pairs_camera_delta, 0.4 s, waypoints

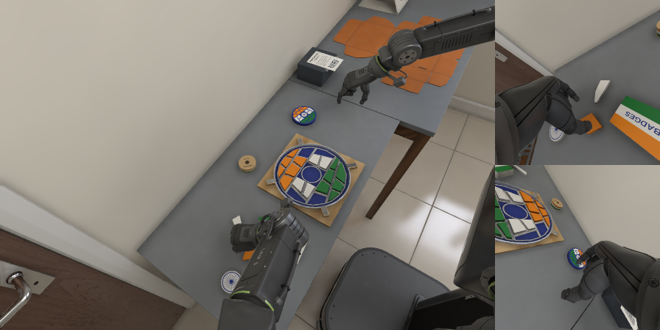R 324 -200 868, 9 55 83, -99 -5 15, 37, tips 12 5 105, 13 73 105, 5 37 62, -8 34 55, -18 33 50. L 1 193 715, 10 49 86, 98 13 -18, 27, tips 13 -11 104, 13 -67 105, 5 -36 62, -8 -34 55, -18 -33 50. Base. Camera 757, -9 -55 -83

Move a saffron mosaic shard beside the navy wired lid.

R: position x=+0 y=+0 z=+0 grip=-1 thumb thumb_x=+0 thumb_y=+0 thumb_z=+0 index index_x=+0 index_y=+0 index_z=+0 middle middle_x=+0 middle_y=+0 middle_z=+0 ring ring_x=+0 ring_y=+0 ring_z=-1 little little_x=+0 little_y=+0 little_z=+0 | L: position x=+9 y=+19 z=+4 rotation rx=-3.2 ry=+3.4 rz=+5.9 grip=-1 thumb thumb_x=+0 thumb_y=+0 thumb_z=+0 index index_x=+0 index_y=+0 index_z=+0 middle middle_x=+0 middle_y=+0 middle_z=-1 ring ring_x=+0 ring_y=+1 ring_z=+1 little little_x=-1 little_y=+0 little_z=-1 | base forward=+0 left=+0 turn_left=+0.0
